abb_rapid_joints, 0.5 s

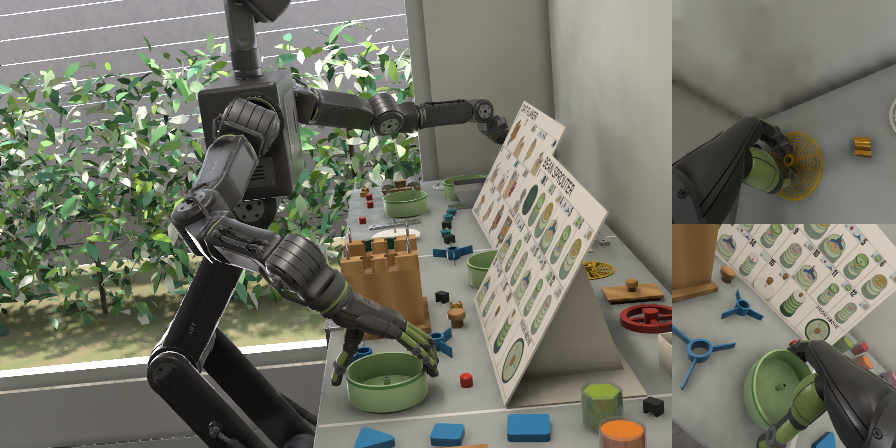R joints 151 113 -135 54 100 -72 -66, 275 -720 35, 1 1 -100, 98 18 1, 96, tips 15 -24 116, 21 114 119, 4 114 121, -12 114 118, -28 111 98. L joints 66 34 -24 19 40 -49 -6, 654 544 17, 0 0 -100, -94 -34 0, 20, tips 15 -28 124, 24 -64 126, 6 -62 125, -10 -40 66, -21 -39 60. Torso joints 447. Base. Camera 341 -1897 583, -9 96 -26, 99 6 -13
T_ROB_R: MoveAbsJ [151.0,112.9,-134.6,53.8,99.7,-72.1,-66.1], vmax, fine, tool0;
T_ROB_R: g_MoveTo 96.0;
T_ROB_R: Set_thumb [15.2,-24.1,116.3];
T_ROB_R: Set_index [21.1,114.3,119.4];
T_ROB_R: Set_middle [3.9,114.0,121.4];
T_ROB_R: Set_ring [-12.4,114.1,117.8];
T_ROB_R: Set_little [-28.4,110.8,97.7];
T_ROB_L: MoveAbsJ [65.8,34.2,-24.4,19.1,39.9,-48.6,-6.4], vmax, fine, tool0;
T_ROB_L: g_MoveTo 20.3;
T_ROB_L: Set_thumb [15.3,-27.9,124.5];
T_ROB_L: Set_index [24.1,-64.3,125.6];
T_ROB_L: Set_middle [6.2,-62.1,125.4];
T_ROB_L: Set_ring [-9.9,-39.9,65.9];
T_ROB_L: Set_little [-20.9,-38.6,59.8];
Set_torso [447.0];
Set_base [0.0,0.0,0.0];

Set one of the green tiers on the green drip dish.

T_ROB_R: MoveAbsJ [151.1,112.9,-134.6,53.9,99.6,-72.1,-66.1], vmax, fine, tool0;
T_ROB_R: Set_thumb [15.1,-21.7,117.2];
T_ROB_R: Set_index [21.1,112.4,120.1];
T_ROB_R: Set_middle [4.0,103.7,125.0];
T_ROB_R: Set_ring [-12.4,103.4,121.7];
T_ROB_R: Set_little [-28.4,103.1,102.5];
T_ROB_L: MoveAbsJ [65.9,34.0,-24.5,18.5,39.9,-48.4,-6.7], vmax, fine, tool0;
T_ROB_L: g_MoveTo 0.0;
T_ROB_L: Set_thumb [15.3,-31.1,123.8];
T_ROB_L: Set_index [23.3,-58.7,126.0];
T_ROB_L: Set_middle [6.2,-51.8,125.6];
T_ROB_L: Set_ring [-9.9,-40.7,66.5];
T_ROB_L: Set_little [-21.4,-38.5,60.3];
